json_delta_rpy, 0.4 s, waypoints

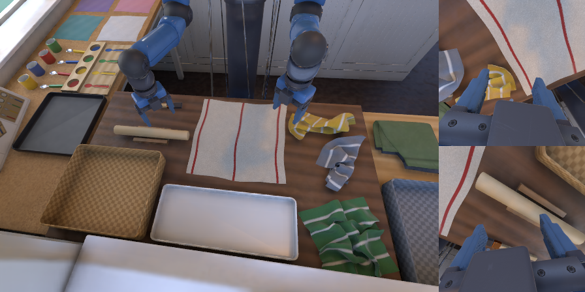R 430 -257 943, 0 0 -100, 67 -75 0, 85. L 417 171 990, 0 0 -100, -66 -75 0, 70. Base. Camera 858 51 1540, -47 -12 -87, -13 99 -6

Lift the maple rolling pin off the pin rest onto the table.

{"right": {"position": {"x": 7.0, "y": -20.5, "z": -10.6}, "rotation": {"roll": 0.1, "pitch": 0.1, "yaw": 16.1}, "grip": 0.87}, "left": {"position": {"x": -45.1, "y": 10.5, "z": -13.2}, "rotation": {"roll": 0.4, "pitch": 0.1, "yaw": -16.1}, "grip": 0.67}}
